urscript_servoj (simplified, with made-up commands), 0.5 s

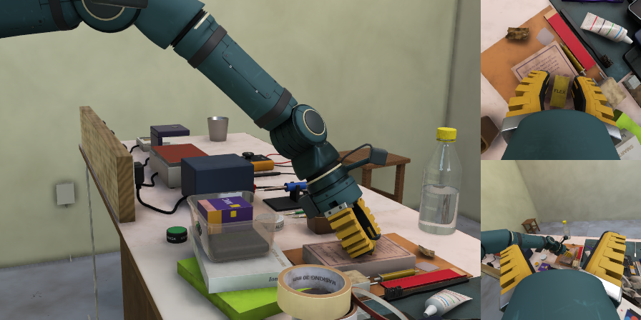R joints 26 -5 -3 143 109 56 26, 461 -256 423, 88 46 -7, 46 -89 -7, 87. L joints -26 83 -28 59 61 23 109, 747 -85 45, 43 -38 -82, -66 -75 0, 36. Torso joints 112. Camera 347 -738 353, 28 93 -24, 96 -29 1
right: servoj([0.4507, -0.0804, -0.0511, 2.4881, 1.9107, 0.9814, 0.4530])
right: rq_move(1)
left: servoj([-0.4471, 1.4508, -0.4895, 1.0243, 1.0578, 0.4010, 1.8989])
left: rq_move(149)
set_torso([0.112])

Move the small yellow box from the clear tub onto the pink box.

right: servoj([0.4509, -0.0828, -0.0514, 2.4859, 1.9076, 0.9803, 0.4584])
left: servoj([-0.4215, 1.2139, -0.3472, 1.2973, 1.1334, 0.2868, 1.6646])
left: rq_move(1)
set_torso([0.110])
